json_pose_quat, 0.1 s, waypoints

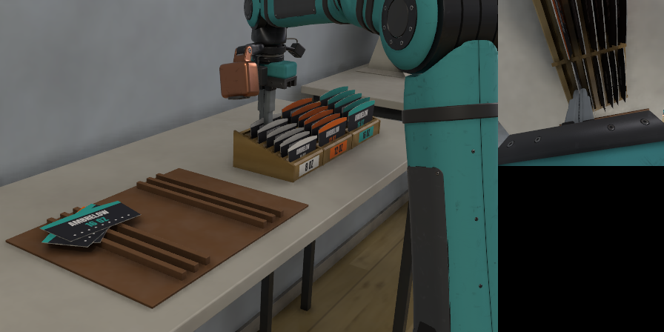R 602 -459 91, 0 0 -100, -100 6 0, 0. Camera 16 602 430, 48 -81 -34, -86 -51 2
{"arm": {"position": [0.602, -0.459, 0.091], "rotation": [0.001, 0.684, -0.729, -0.001], "gripper": 0.000}}

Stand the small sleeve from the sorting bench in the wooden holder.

{"arm": {"rotation": [-0.001, 0.683, -0.730, 0.000], "gripper": 0.010}}
